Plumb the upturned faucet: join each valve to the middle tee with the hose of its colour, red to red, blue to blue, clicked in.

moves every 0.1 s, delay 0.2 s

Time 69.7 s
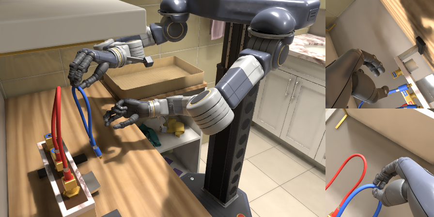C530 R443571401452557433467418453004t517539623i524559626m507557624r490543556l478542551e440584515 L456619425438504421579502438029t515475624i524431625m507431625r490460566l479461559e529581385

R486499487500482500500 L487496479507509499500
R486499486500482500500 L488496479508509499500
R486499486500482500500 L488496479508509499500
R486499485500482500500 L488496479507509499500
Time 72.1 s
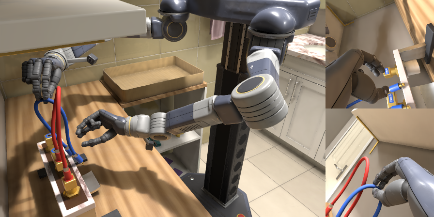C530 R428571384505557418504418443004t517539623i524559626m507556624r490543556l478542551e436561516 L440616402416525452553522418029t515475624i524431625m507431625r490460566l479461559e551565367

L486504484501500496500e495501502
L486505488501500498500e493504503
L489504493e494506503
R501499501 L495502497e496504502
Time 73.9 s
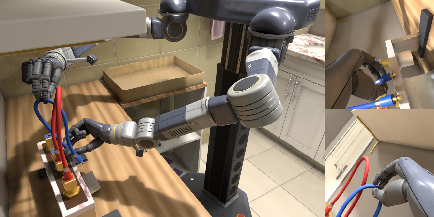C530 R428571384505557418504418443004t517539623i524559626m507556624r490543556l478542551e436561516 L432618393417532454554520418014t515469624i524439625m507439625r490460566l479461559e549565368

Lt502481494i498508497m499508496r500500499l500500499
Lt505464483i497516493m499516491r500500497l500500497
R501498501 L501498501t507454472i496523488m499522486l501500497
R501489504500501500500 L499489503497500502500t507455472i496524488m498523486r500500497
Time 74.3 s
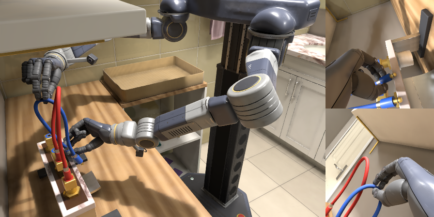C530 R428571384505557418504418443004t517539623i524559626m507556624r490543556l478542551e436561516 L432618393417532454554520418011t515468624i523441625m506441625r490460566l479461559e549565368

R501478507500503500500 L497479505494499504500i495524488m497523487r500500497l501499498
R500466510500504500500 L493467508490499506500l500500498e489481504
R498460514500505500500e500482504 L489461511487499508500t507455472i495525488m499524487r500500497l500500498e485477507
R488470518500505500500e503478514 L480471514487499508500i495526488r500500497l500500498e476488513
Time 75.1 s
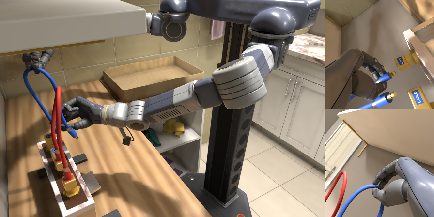C530 R422554392497557418499418443004t517539623i524558626m507557624r490543556l478542551e437548525 L422601399415509447553508416008t515465624i524441625m506442625r491460559l479460554e539557374

L499498501t507453471i495527487m498525485r499499499l500499499e497503502
hold
hold
Lr500498499l500499499
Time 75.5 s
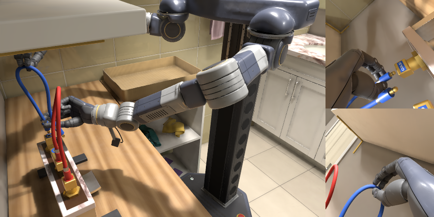C530 R417555395496557418497418443004t517539623i524558626m507557624r490543556l478542551e437548527 L416602402415502447553505416008t516465624i524441626m507442626r490459557l479459552e533559377

hold
R501501500 L501500500
R501502499 L500502499
R501503498 L500503499
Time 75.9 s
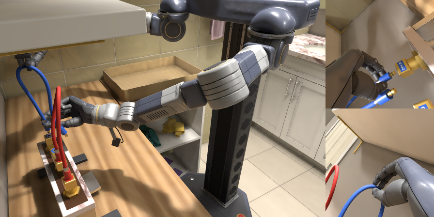C530 R418555395496558418497418443004t517539623i524558626m507557624r490543556l478542551e437548527 L416602402415502447553505415008t516465624i524442626m506443626r490457556l478458551e533559377

R501504499 L501504499
R502506500 L502506501499500502500
R503507502 L503509502496500504500
R503505502 L503508502495500505500
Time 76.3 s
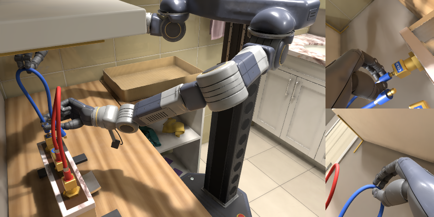C530 R417556395496558418498418443004t517539623i524558626m507557624r490543556l478542551e437549526 L416604401415502447553505415008t516465624i524442626m506443626r490457556l478458551e533561377

hold
L502505500
hold
hold
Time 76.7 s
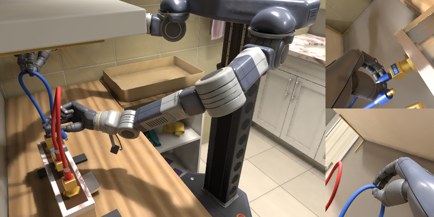C530 R418558395496557418498418443004t517539623i524558626m507557624r490543556l478542551e437552527 L416605402416494447553504415008t515465624i524442626m506442626r490457556l478458551e532565378

R501501500 L502509499502499500500
R501502500 L503514498503499501500
R501503500 L503516497504500501500
R501503500 L504521496504501500500
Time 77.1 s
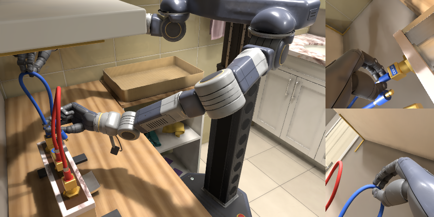C530 R418558395496557418498418443004t517539623i524558626m507557624r490543556l478542551e437552527 L416606402416493446554506416008t514465624i523442626m506442626r490457556l478458551e532566378

R500503499 L504524496504500500500
R499504498 L504523496504500499500
L505522496t511454472i495528486m499528483
L505520497
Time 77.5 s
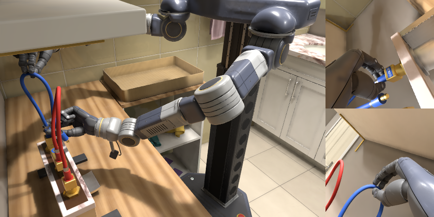C530 R418559396496557418498418443004t517539623i524558626m507557624r490543556l478542551e437553527 L416609401416491446553513416007t510463623i523441626m505440627r490457556l478458551e532571379

L504514498500500495500
L503507499498500494500e500492498
L502500500497499494500e498488499
L501496501497499496500
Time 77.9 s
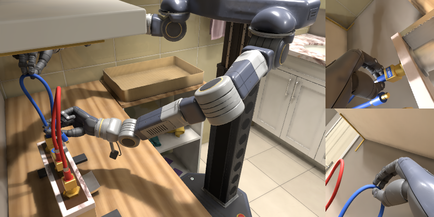C530 R418560396496557418498418443004t517539623i524558626m507557624r490543556l478542551e436553527 L417608401416492447552513416007t510463623i523441626m506440627r490457556l478458551e532571379

hold
L502499500499500499500
hold
hold
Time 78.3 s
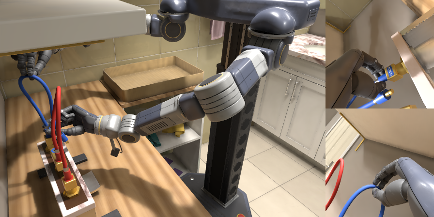C530 R418560395496558418498418442004t517539623i524558626m507557624r490543556l478542551e437553527 L417608401416494446553508416007t513463623i524441626m506441627r490457556l478458551e532567378

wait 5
L502500500
hold
hold
Lt508458475i495526488m498525485r500500501l501501501
Lt505477489i497513494m499512492r500502503l501502502
Lt503502499i499497498m500497497r500501505l500501505
Lt502511501i500491499m500491499r500502505l500502505
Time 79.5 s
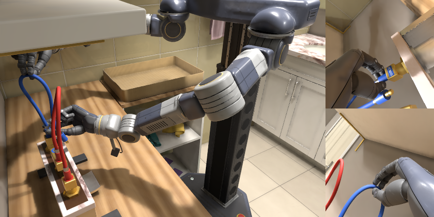C530 R418560395496557418497418443004t517539623i524558626m507557624r490543556l478542551e437553527 L417608401416495446553508416008t513463623i524441626m506441627r490457556l478458551e532567378

Lt502513501i500491499m500491499r500501504
Lt502512501i501492500m500492500r500500502l500500502
Lt500504500i500498500m500497500r500500502l500500502
Lm500500501r500500502
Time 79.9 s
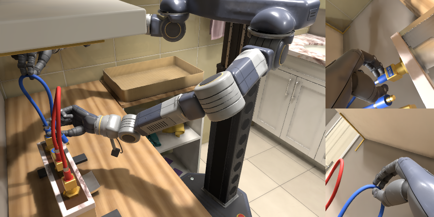C530 R418560395496558418497418443004t517539623i524558626m507557624r490543556l478542551e437553527 L417608401416495446553508416026t515474624i523432625m506432625r490459562l478461556e532567378

Lr500500502
Lt500499500r500500502l501500501
Ll501500501
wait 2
L509500505
L518500511
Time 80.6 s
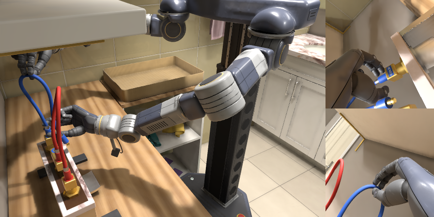C530 R418560395496558418497418443004t517539623i524558626m507557624r490543556l478542551e437553527 L417608401416495446553508416029t515475624i523431625m506431626r490459565l479461559e532567378

L529500518
L536500521500499499500e511499492
L530498512502494495500e508494494
L519495501503490491500e503488497
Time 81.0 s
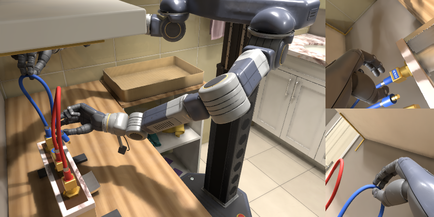C530 R418560395496557418497418443004t517539623i524558626m507557624r490543556l478542551e437553527 L424608406416495446553508416029t515475624i523431625m506431626r490459565l479461559e536568376

R501500500 L510494495504488489500e498483500
L507494492504487489500e493480503
L506493492504488489500
L505494492504489489500
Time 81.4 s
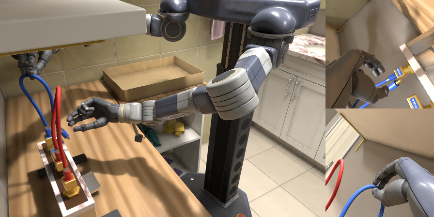C530 R418560395496558418497418443004t517539623i524558626m507557624r490543556l478542551e437553527 L433607407423507436564504423029t515475624i523431625m506431626r490459565l479461559e538562374

L504495494503491492500
L504497496502494495500
hold
L501499499500499499500
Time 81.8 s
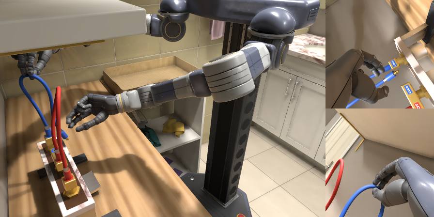C530 R418560395496557418497418443004t517539623i524558626m507557624r490543556l478542551e437553527 L435605404437521425576497435029t515475624i523431625m506431626r490459565l479461559e535554376

L501499500
hold
hold
hold
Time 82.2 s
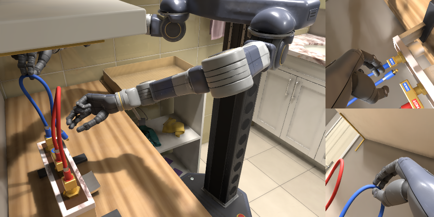C530 R418560395496558418497418443004t517539623i524558626m507557624r490543556l478542551e437553527 L436605403439523424578495437029t515475624i523431625m506431626r490459565l479461559e535552377

hold
L498499501504500501500
L494499501507499501500
L488501498510499501500
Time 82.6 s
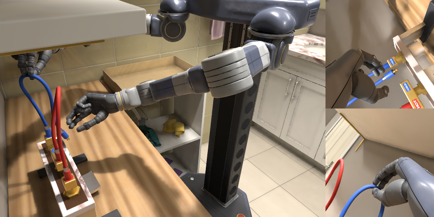C530 R418560395496558418497418443004t517539623i524558626m507557624r490543556l478542551e437553527 L436605403439523424578495437029t515475624i523431625m506431626r490459565l479461559e534552377

L485502496511499501500
L486503492507499501500e498506501
L490505489e497504502
L495503492e501503499
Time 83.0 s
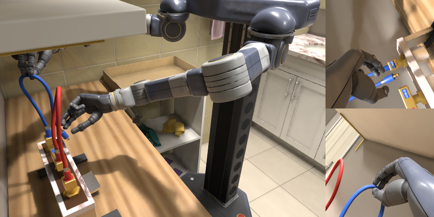C530 R418560395496558418497418443004t517539623i524558626m507557624r490543556l478542551e437553527 L431606402440532427579505438029t515475624i523431625m506431626r490459565l479461559e534555376

hold
hold
hold
L501499500500500500500
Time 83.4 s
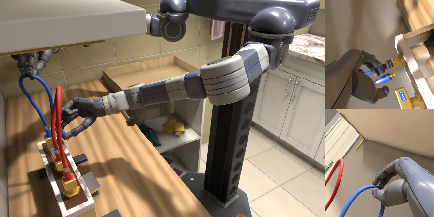C530 R418560395496558418497418443004t517539623i524558626m507557624r490543556l478542551e437553527 L428608399440533427579507439029t515475624i523431625m506431626r490459565l479461559e534556377

hold
Lt500498500i500502500m500504499
Lt500497500i500504500m500506499
Lm500506500
Lt500497500i500504500m500505500
Lt500497500i500504500m500504500
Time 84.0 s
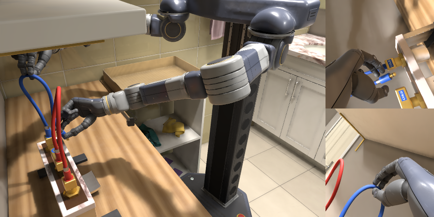C530 R418560395496558418497418443004t517539623i524558626m507557624r490543556l478542551e437553527 L428608399440534427579507439025t515474624i523433625m506434625r490459565l479461559e534556377

Li500504500m500505500
Lt500497500i500504500m500505500
Lt500497500i500504500m500505500
Lt500501500i500504500m500500499
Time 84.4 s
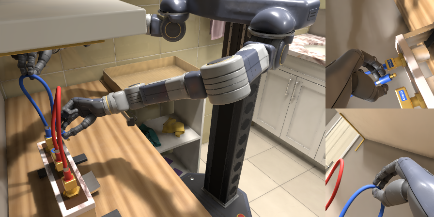C530 R418560395496558418497418443004t517539623i524558626m507557624r490543556l478542551e437553527 L428608399440534427579507439016t515470624i523438625m506440625r490459565l479461559e534556377

Li500504500m500500499
Li500504500
Li500505500
Lt500493499i500503499m500502499
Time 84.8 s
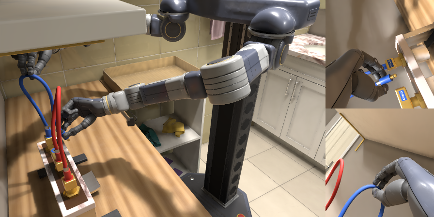C530 R418560395496558418497418443004t517539623i524558626m507557624r490543556l478542551e437553527 L428608399440534427579507439014t515471624i523442625m506442625r490459565l479461559e534556377

Lt503473491i498511495m499511495r500500498l500500499
Lt506458479i496518490m499518490r500500497l500500497
Lt507453473i494524487m498522487
Lr500500497
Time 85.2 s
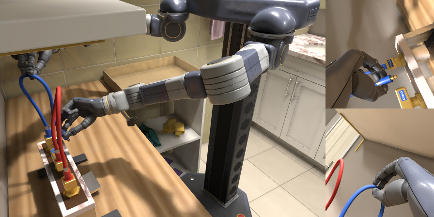C530 R418560395496558418497418443004t517539623i524558626m507557624r490543556l478542551e437553527 L428608399440534427579507439011t515469624i524444625m506443624r490459565l479461559e534556377

R502497501 L502496499498500502500r500500497l501499498
R504494503 L502493498495501504500t507455473i494526487m499522487l501499498
R505491503 L503489495491501507500t507454473i493526487m498523487r500500497l501499498
R506489502 L503486491488501509500i493527487l500500498
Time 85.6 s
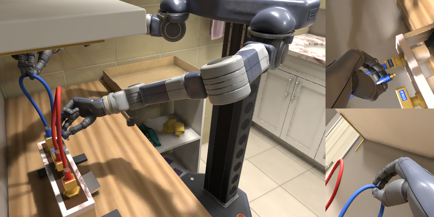C530 R418560395496558418497418443004t517539623i524558626m507557624r490543556l478542551e437553527 L428607399440532427578507438008t516467623i525444625m507444624r490459561l479460556e534556376

R506494497 L502489483487501509500t506453472m498524486r500499497l500500498e505506496
R505501492 L500495474488501508500e507507494
R504506490e499504492 L499499473491501507500i493528485m498525485l500499498e508510495
R503507491e498507490 L499501479494501505500r499499499
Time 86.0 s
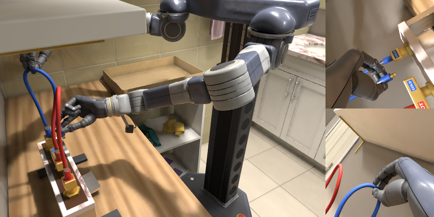C530 R419556396496558418497418442003t517538624i524559626m507554623r490543556l478542551e437550528 L428602395436513424577505436008t516467624i524444626m506444625r490459558l479460553e536559375

R503504495i498489496e498508492 L500500488496500503500
R502502499e499505496
Rm499494498e500500498
hold
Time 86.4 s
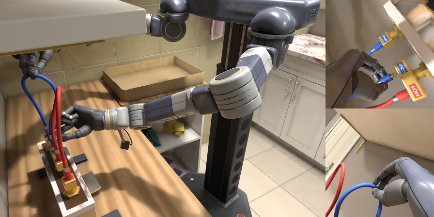C530 R420558392496557418497418443003t517538624i524558626m507554623r490543556l478542551e436552525 L427602385435500424576505435008t516467624i524444626m507445625r490458557l478459551e539562373

hold
Rt501518493
hold
L501499501
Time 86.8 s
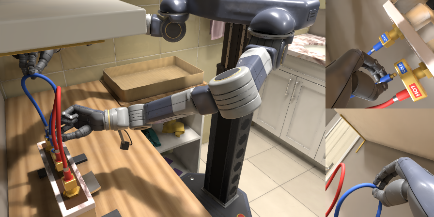C530 R420558392496557418497418443003t517538624i523558625m506554624r490543556l478542551e436552525 L427602386435500424576504435008t516467624i524444626m507445625r490458557l478459551e539562373

R500501501 L500501502
R500502501 L500503502
R500503501 L500504501
R501504500 L501505500500500501500
R502505499 L502508501499500503500
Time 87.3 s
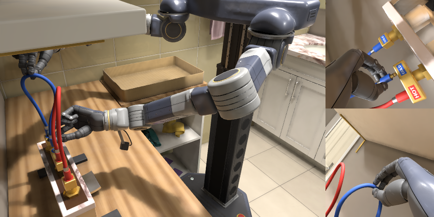C530 R420559392496557418497418443003t517538624i523558625m506554624r490543556l478542551e436552525 L427603386435500424576504435008t516467624i524444626m507445625r490458557l478459551e539563373

R503504499i498489496 L503508501499500503500
hold
Rt501518493 L502505500500500500500
L501504500
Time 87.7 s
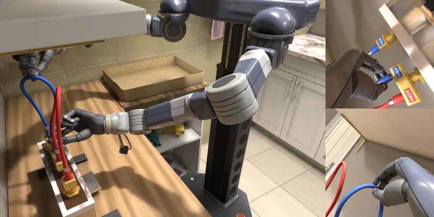C530 R420560392496557418497418443003t517538624i523558625m506555624r490543556l478542551e436553525 L427605386435496424576506435008t515467624i524444626m506444625r490458557l478459551e538567374

hold
Rt500516494i499490497m500495498 L502506500
R501502500t499503498i500500499m500505500r500498504l500499501 L503510499502500501500
Rt499486500i500513500m500516501r500496505l501498505 L504514498503500502500
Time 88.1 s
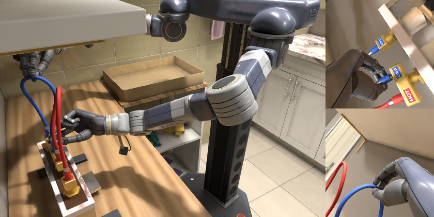C530 R420560392496557418497418443003t517539624i523558625m506555624r490543556l478542551e436553525 L427605386435495424576507435008t515467624i524444626m506444625r490458557l478459551e538567374

Rt498479501i500518500m500520501r500498509l501497506 L504516497504500502500
Rt499478501i500517499m500519501l501499506 L505520497504500501500
Rt499488500i500509499m500510500r500501504l500500504 L505523497504500500500
Ri500502500m500502500r500500502l500500502 L505521496503500499500t509453472i493529486m498526484r500499499
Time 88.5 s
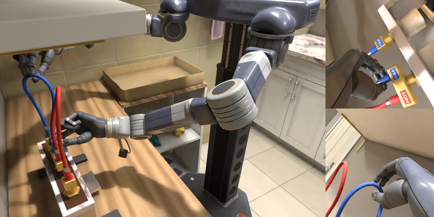C530 R420560393496557418497418443024t516529624i524569626m506568625r490540561l479539555e436554525 L427607386435494424575512435007t514466623i524444626m506444626r490458557l478459551e539571374

Rt500499500l500500501 L506519496503500498500
L504516497502500496500
L503510498501499495500t511453471i492531484m498529482e499496500
L502503499500499494500e499491499
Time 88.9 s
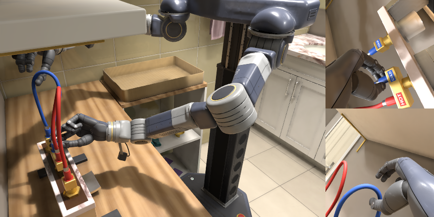C530 R420560393496557418497418443045t515517624i524577625m506577625r490540566l479539559e436554524 L428608386435493424574516435007t511465623i524443627m506442627r490457556l478459551e539574375

L501498499499499494500
L501496499
L501498499
L502499498
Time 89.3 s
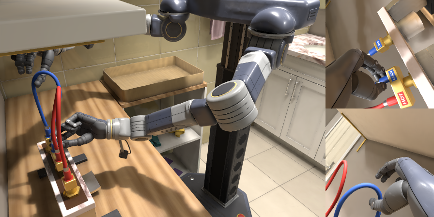C530 R420561392496558418497418442044t515517624i524576625m506576625r490540566l479539559e436554524 L427608386435496424575511435007t513466624i525444627m506444626r490457556l478459551e539571374

hold
hold
hold
hold
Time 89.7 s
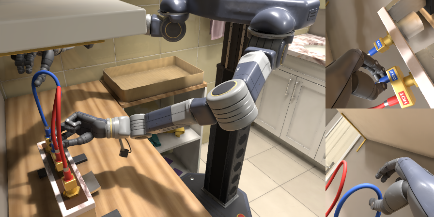C530 R420561392496558418497418443045t515517624i524576625m506576625r490540566l479539559e436553525 L427608386435496424575510435007t514466624i525444627m507444626r490457556l478459551e539570374

hold
Rt500501500
R502500499
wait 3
L501500499t508454474i492527486m497525484
Lt504471488i496513494m499512492r500500503l501501503
Lt502497499i499496499m499495498r500503505l501502507
Lt501509501i500489499m500488499r500502509l500501505
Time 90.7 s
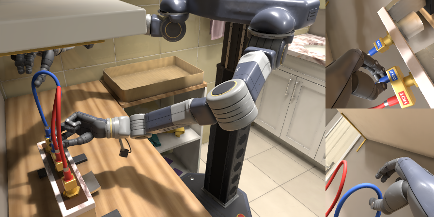C530 R420561392496558418497418443044t515518624i524576625m506576625r490540566l479539559e436554525 L427608386435496424575510435007t514466624i525444627m507444626r490457556l478459551e539570374

Lt501510500i500488498m500488499l500501503
Lt501511500i499490498m500491500r500500504l500500502
Lt500504500i499496500m499497500r500500502
Lm499500500l500500502
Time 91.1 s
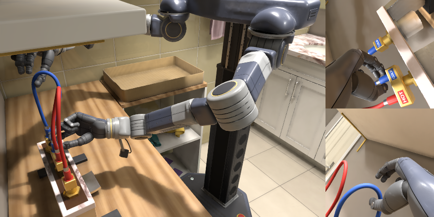C530 R420561392496558418497418442044t515518624i524576625m506576625r490540566l479539559e436554524 L427608386435496424576510435022t515472624i525435626m507434625r490460564l478460557e539570374

Lt500499500i500502500m500501500
Li500501500
Lt500499500i500501500
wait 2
R502498509 L507499507
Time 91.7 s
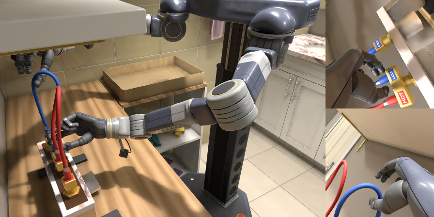C530 R420561392496558418497418443044t515518624i524576625m506576625r490540566l479539559e436554525 L427608386435497424576510435029t515475624i524431625m506431625r490460566l478461559e539570374

R503496520 L514500515e501499499
R503494533 L523500524e503500498
R505492543 L530500530e504503498
R509492547 L533501532e505506498
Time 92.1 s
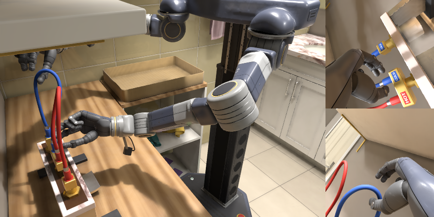C530 R421560397496558418497418442044t515517624i524576625m506576625r490540566l479539559e437553529 L431608390435497424575510435028t515475624i524432625m506431625r490460566l478461559e539570374

R515493547 L533501529e504507499
R520497544 L526500522
R521499538 L517501513
R517501527 L508501505500500500500
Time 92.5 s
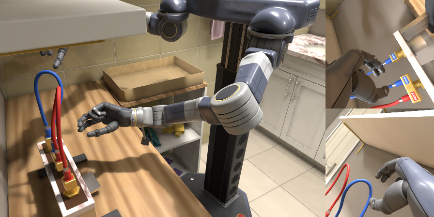C530 R425557418496557418497418443044t515517624i524576625m506576625r490540566l479539559e442551547 L445608403435497424575510435028t515475624i524432625m506431625r490460566l478461559e541572373

R512501517
R506500508
L501499500
hold
